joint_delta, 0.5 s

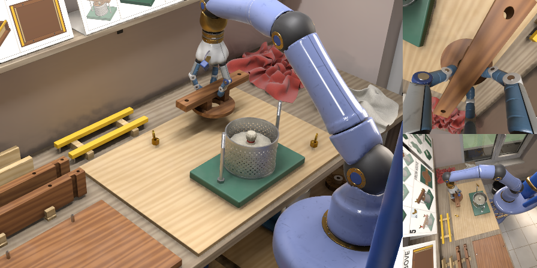R joints 6 43 -14 63 9 75 -15, 617 -140 131, -1 -1 -100, 100 -7 -1, 46, tips 0 -36 147, 24 15 145, -24 15 145. Torso joints 430. Base. Camera -342 1075 1020, 52 -64 -56, -76 -65 3

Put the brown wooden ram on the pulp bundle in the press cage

R454320493653471527526482t500514496i492492496m507494497 B500500500
